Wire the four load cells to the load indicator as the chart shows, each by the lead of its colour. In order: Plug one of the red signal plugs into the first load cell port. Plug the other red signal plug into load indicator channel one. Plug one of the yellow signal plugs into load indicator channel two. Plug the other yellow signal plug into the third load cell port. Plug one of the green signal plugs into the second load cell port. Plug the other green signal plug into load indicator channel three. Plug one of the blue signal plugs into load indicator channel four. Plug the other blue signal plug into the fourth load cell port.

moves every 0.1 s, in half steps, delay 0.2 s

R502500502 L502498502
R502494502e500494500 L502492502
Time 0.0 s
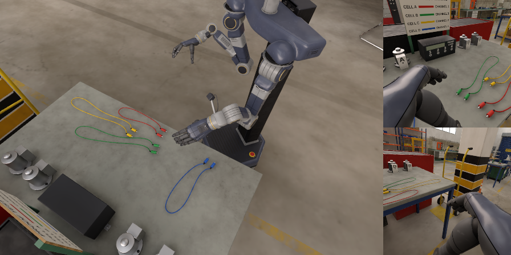C555 R491715524471579446405469506096t515488623i521606624m504606625r487607622l472604602e587728526 L496708390449577537571514569096t515512623i521394624m504394625r487393622l472396602e577732425

R502480502e500480500 L502478500e500480500
R500466502e500466500 L502466500e500466500
R502462502e500460500 L502462502e502462502
R502470502e502468500 L502470502e502468502
R502484502e500484500 L500484502e500484500
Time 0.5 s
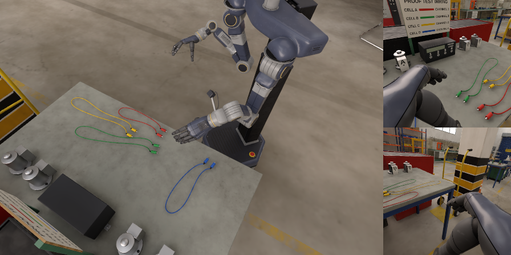C555 R491709524471579446405469506096t515488623i521606624m504606625r487607622l472604602e587722526 L496702390449577537571514569096t515512623i521394624m504394625r487393622l472396602e577725425

hold
hold
hold
hold
hold
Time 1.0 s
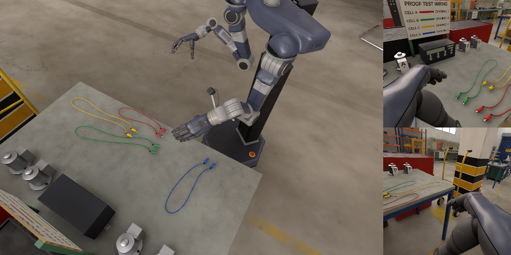C555 R491707524471579446405470506096t515488623i521606624m504606625r487607622l472604602e587720526 L496700390449577537571514569096t515512623i521394624m504394625r487393622l472396602e577723425

R500500500
R498502498502500500500
R496504496 L502498500
R493504495504498498500e488504501
R491506493506498497500e482506500
R489506493508498499500e482508504
R487508491510498499500e481508506
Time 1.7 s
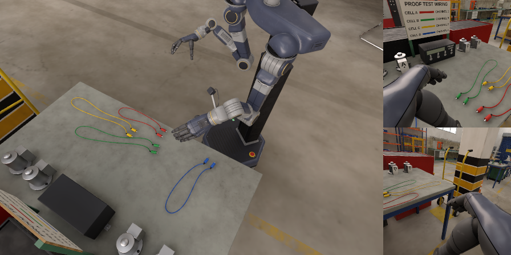C555 R490708523472581448405470505096t515488623i521606624m504606625r487607622l472604602e586721526 L496700390449577537571514569096t515512623i521394624m504394625r487393622l472396602e577723425

R485508489512498497500e479508508
R483508490514498497500e477508510
R483508492516498498500e475510511
R481508492518498500500e473510513
R479508492520498500500e472510517
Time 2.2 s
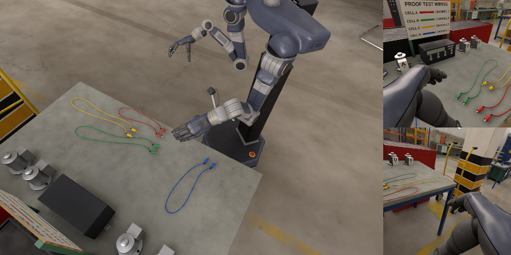C555 R486710521475586455404473500096t515488623i521606624m504606625r487607622l472604602e581723528 L496700390449577537571514569096t515512623i521394624m504394625r487393622l472396602e577723425

R479508492524498500500e470508519 L502498502
R479506494526498501500e470508521
R480504498528500503500e470508523
R480502500531500505500e471506527
R480500502533500507500e471506529
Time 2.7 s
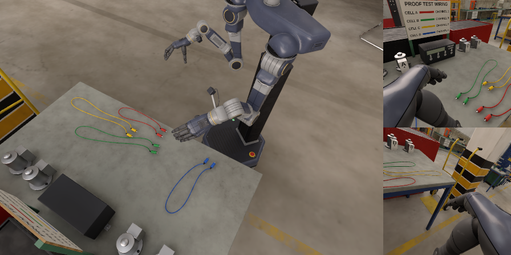C555 R479713519476594477404474492096t515488623i521606624m504606625r487607622l472604602e571726534 L496700390449577537571514569096t515512623i521394624m504394625r487393622l472396602e577723425

R482498504535502506500e471504531
R483498508535504508500e471502533
R476506543524510502500
R467518594503522494500
R465518628489532489500
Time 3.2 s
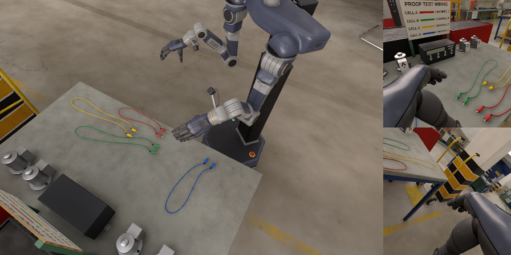C555 R474714521471596505405472485096t515488623i521606624m504606625r487607622l472604602e565726541 L496700390449577537571514569096t515512623i521394624m504394625r487393622l472396602e577723425

R470508634483534492500
R479498631481532496500e471494533
R487488624482530500500e474494525
R494480615482528502500e475494527
R501474608481526506500e477492531
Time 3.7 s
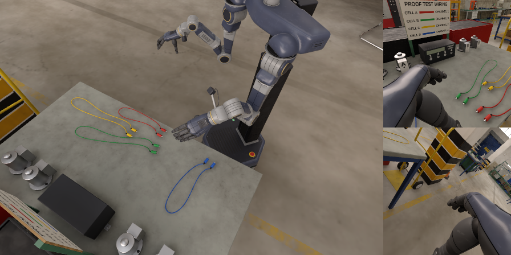C555 R466717552480598504403479513096t515488623i521606624m504606625r487607622l472604602e557726551 L496700390449577537571514569096t515512623i521394624m504394625r487393622l472396602e577723425

R504472600481524508500e481492528
R507470590483522510500e481492526
R510468577485518510500e482492524
R513466569485516512500e486492522
R514468559487514511500e490492517
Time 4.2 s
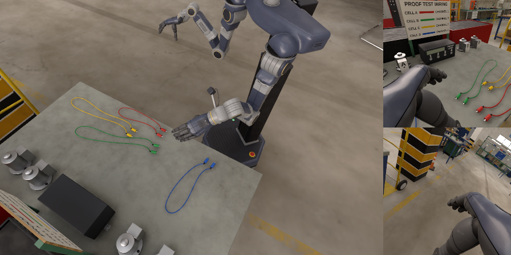C555 R466709582473596491411479540096t515488623i521606624m504606625r487607622l472604602e550723560 L496700390449577537571514569096t515512623i521394624m504394625r487393622l472396602e577723425

R513474547491510509500e491494515
R510478535493508507500e491494513
R509484525495506507500
R508490515496504504500
R505494506
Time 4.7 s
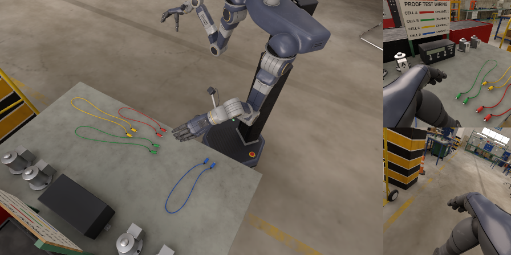C555 R468702595464592484418477552096t515488623i521606624m504606625r487607622l472604602e548722563 L496700390449577537571514569096t515512623i521394624m504394625r487393622l472396602e577723425

hold
hold
R502500500
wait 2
R504498500
hold
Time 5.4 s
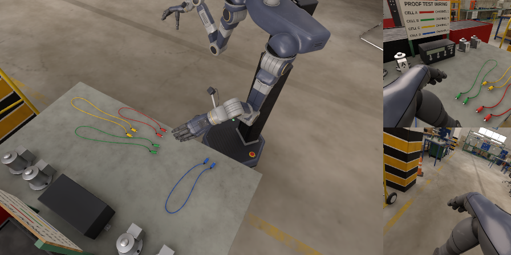C555 R468701597463591484418476553096t515488623i521606624m504606625r487607622l472604602e548721564 L496700390449577537571514569096t515512623i521394624m504394625r487393622l472396602e577723425

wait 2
Rm500497500
Ri498500500m500480498r500487501l500497502
Ri496500500m500453483r500460494l502476507
Ri495500500m502444459r502439468l506444494
Rm502461454r503449451l507439465
Ri498500500m502485467r502476453l504462454
Rr501495474l501490464
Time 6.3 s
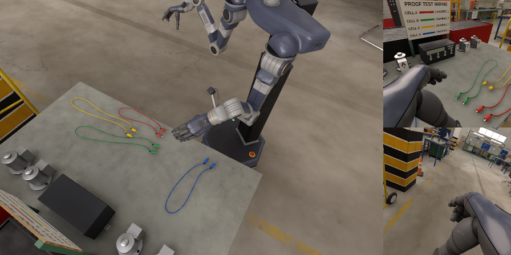C555 R469701597463591484419476553075t515488623i517605624m505551597r488552603l476561605e548721564 L496700390449577537571514569096t515512623i521394624m504394625r487393622l472396602e577723425

Rl500501488
Rt500501500i500498500r500500497l501501495
R499510488498490498500t500510501i500490501
R495524470496478496500t500513501i500488501
R489540451493464495500t500514499i500485494
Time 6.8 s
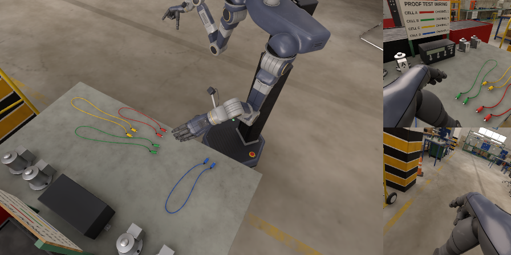C555 R468701597463591483418476552070t515489623i516603624m506544575r490540566l479539561e548721564 L496700390449577537571514569096t515512623i521394624m504394625r487393622l472396602e577723425

R481554436493452491500t500512494i500486488
R478562426493446489500t500513486i500487483
R478562424493444489500t501511484i501489488
R478560424495444488500t501510488i501490494
R480560424497446486500t501512494i501490499
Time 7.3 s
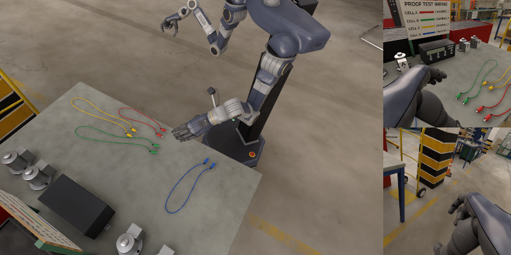C555 R464715580481592466402486516035t516512615i516579610m506544575r490540566l479539560e547722562 L496700390449577537571514569096t515512623i521394624m504394625r487393622l472396602e577723425

R480558428497450488500i501495500
R483552435499456488500t500503499i500496500
R487540449501464490500i500498500
R490528461499474494500t500499500
R496516476500484498500t500503500
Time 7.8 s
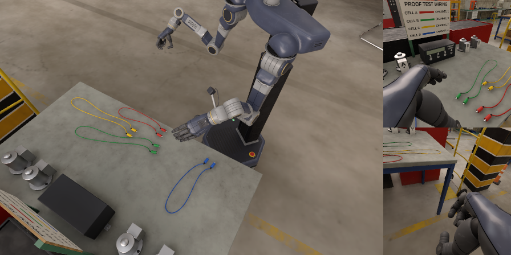C555 R460730562508592461404497473017t517524606i517569608m506544575r490540566l479539560e542720564 L496700390449577537571514569096t515512623i521394624m504394625r487393622l472396602e577723425

hold
Rt500501500i500497499m500500499
Ri500499500m500499500
Rt500501500i500498500
Ri500501500
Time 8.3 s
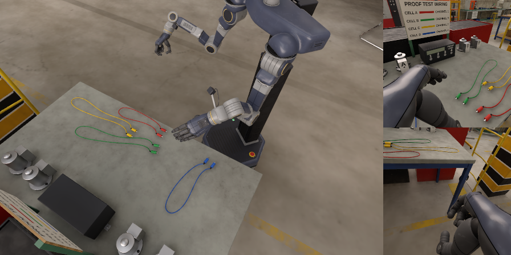C555 R459734557516591462408500461013t517526606i517566607m506543574r490540566l479539560e539719565 L496700390449577537571514569096t515512623i521394624m504394625r487393622l472396602e577723425

Ri500501500 B500500501
Rt501501500m500501500 B501502508
B503504520
B504507532
B505510543
R502498496 B507513553
B508514561
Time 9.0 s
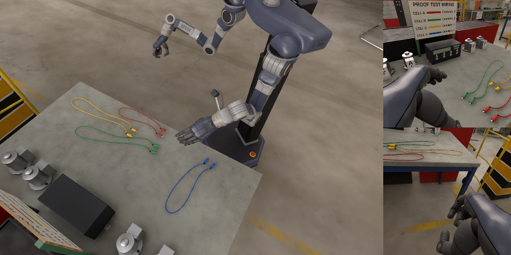C555 R454734545518591463411500454013t518527606i517567607m506544574r490540566l479539560e533719557 L503700381446577534566514573096t515512623i521394624m504394625r487393622l472396602e583723420

B508516568
B509517573
B509518576
B509518577
B509517576
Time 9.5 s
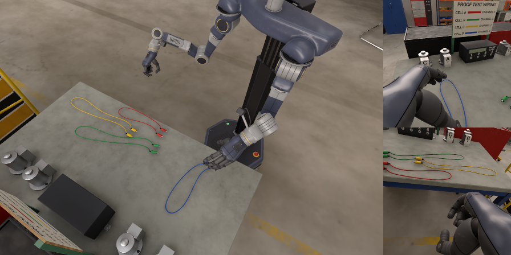C555 R445734498527591469425500434013t518527606i517567607m506544574r490540566l479539560e518719529 L534700352440577519546514588096t515512623i521394624m504394625r487393622l472396602e602723410

B509516573
B508515567
B507514560
B506512551
B505510541
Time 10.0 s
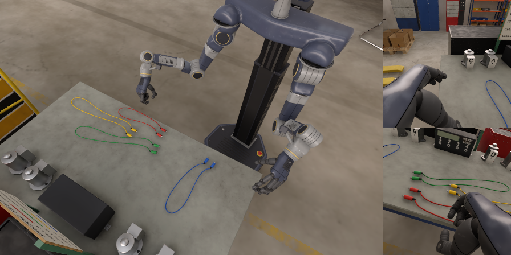C555 R449734447534591478446500416013t518527606i517567607m506544574r490540566l479539560e511719497 L574700330437577502521514597096t515512623i521394624m504394625r487393622l472396602e624723405

B504507530
B503504518
hold
hold
hold
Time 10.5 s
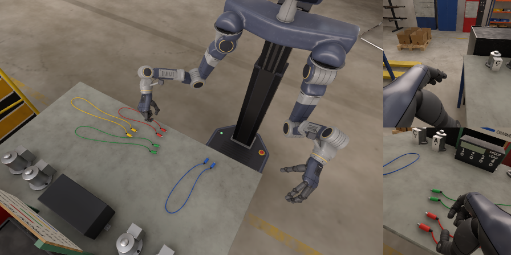C555 R456734425536591482457500410013t518527606i517567607m506544574r490540566l479539560e511719485 L594700324437577495509514599096t515512623i521394624m504394625r487393622l472396602e632723404

hold
hold
R521530490
R540560480
R548570477500498500500
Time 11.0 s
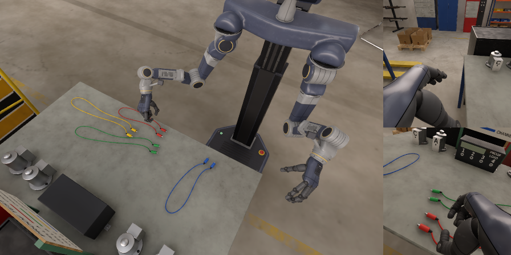C555 R456734426536591482456500410013t518527606i517567607m506544574r490540566l479539560e513720485 L593700325437577495509514599096t515512623i521394624m504394625r487393622l472396602e632723404

R542564480
R527552489
R512536499
R505524510
R506518517500500500500
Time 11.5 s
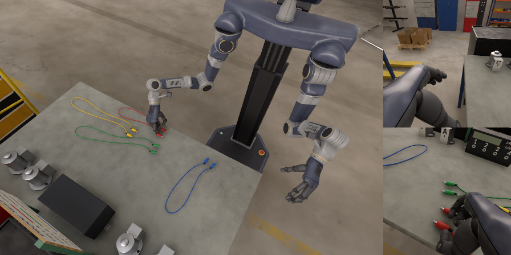C555 R465751421537591482457500410013t518527606i517567607m506544574r490540566l479539560e524724483 L594700325437577495509514599096t515512623i521394624m504394625r487393622l472396602e632723404

R505514514
R505510506
R502506502
hold
hold
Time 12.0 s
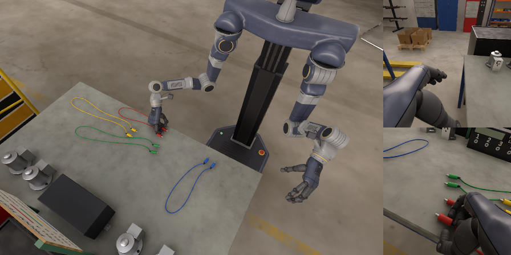C555 R466755423537591482457500410013t518527606i517567607m506544574r490540566l479539560e526724484 L594700325437577495509514599096t515512623i521394624m504394625r487393622l472396602e632723404

Rt500504501i500496501
hold
Ri500496501
Rt499502500i500495500
Rt499502500
Ri500495500
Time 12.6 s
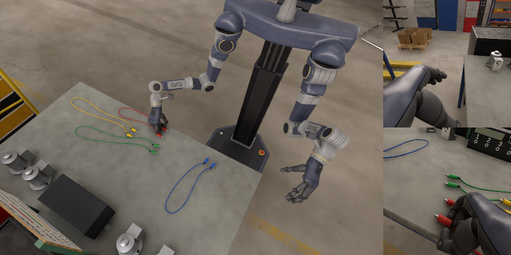C555 R466755423537591482457500410008t518531606i518564608m506544574r490540566l479539560e526724484 L594700325437577495509514599096t515512623i521394624m504394625r487393622l472396602e632723404

Rt499502500i500495500
Rt499503500
Rt500502499i501497499
Rt501510495i502490494m500500497r500501498l500500498
Rt502517491i504484490r500500497l501500497
